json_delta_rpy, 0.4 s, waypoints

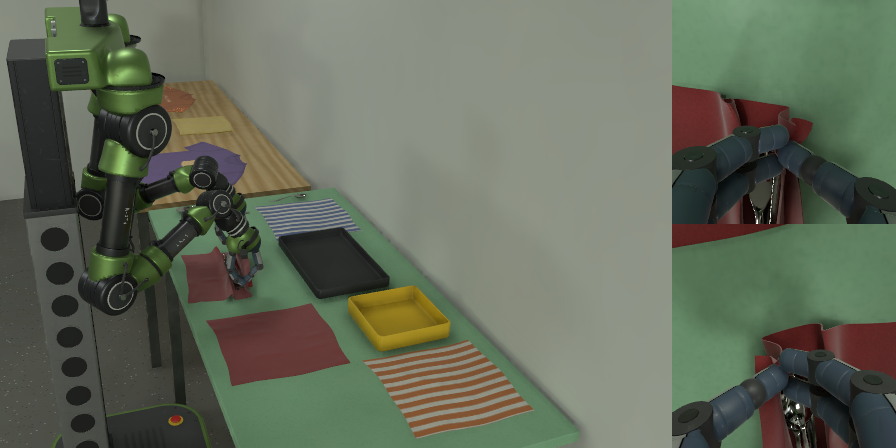R 336 -120 49, 0 0 -100, -99 13 0, 0, tips 0 -6 143, 12 5 145, -12 6 145. L 354 112 48, 0 -1 -100, 100 -7 0, 0, tips 0 5 142, 12 -6 144, -12 -7 145. Base. Camera -42 -1776 1014, 32 84 -43, 94 -35 3

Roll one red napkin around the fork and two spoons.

{"right": {"position": {"x": 16.4, "y": -1.8, "z": 16.0}, "rotation": {"roll": -0.1, "pitch": 0.0, "yaw": 0.0}, "thumb": {"thumb_x": 0.0, "thumb_y": 9.7, "thumb_z": -4.5}, "index": {"index_x": 0.0, "index_y": -6.9, "index_z": -3.5}, "middle": {"middle_x": 0.0, "middle_y": -8.2, "middle_z": -3.5}}, "left": {"position": {"x": 18.3, "y": -2.5, "z": 16.0}, "rotation": {"roll": 0.6, "pitch": 0.2, "yaw": -0.3}, "thumb": {"thumb_x": 0.0, "thumb_y": -7.6, "thumb_z": -3.6}, "index": {"index_x": 0.0, "index_y": 6.1, "index_z": -2.6}, "middle": {"middle_x": 0.0, "middle_y": 7.0, "middle_z": -3.5}}, "base": {"forward": 0.0, "left": -0.1, "turn_left": 0.0}}
